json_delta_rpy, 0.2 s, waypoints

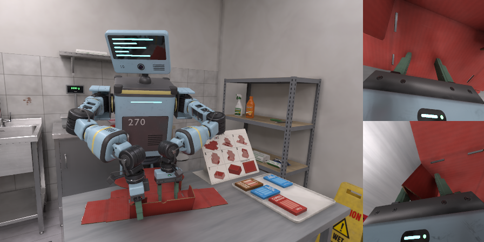R 577 -82 31, 0 11 -99, -100 2 0, 56. L 478 49 15, 4 0 -100, 6 -100 0, 60. Base. Camera 1286 -147 480, -94 29 -16, 29 96 3

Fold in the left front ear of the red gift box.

{"right": {"position": {"x": -1.3, "y": 9.2, "z": -0.4}, "rotation": {"roll": -1.3, "pitch": -0.2, "yaw": 0.1}, "grip": 0.33}, "left": {"position": {"x": -0.2, "y": 0.0, "z": -10.8}, "rotation": {"roll": -0.3, "pitch": -0.1, "yaw": -0.1}}}
